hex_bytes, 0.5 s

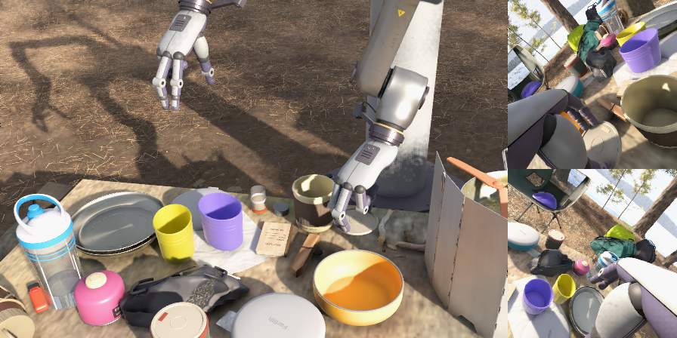R -160 443 1018, 0 100 0, -56 0 -83, 106, tips 16 -12 136, 28 115 137, 6 116 138, -11 31 88. L 146 653 859, 0 100 -2, 73 2 69, 60, tips 16 -14 137, 26 -89 138, 5 -92 138, -11 -28 72. Camera 735, -4 53 85, 100 8 0

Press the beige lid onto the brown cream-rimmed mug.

800800800800800800000800800800800800800800800800800800800BB48055917EE7EE7E29378007E57EE8008197F380080C7FA800800800
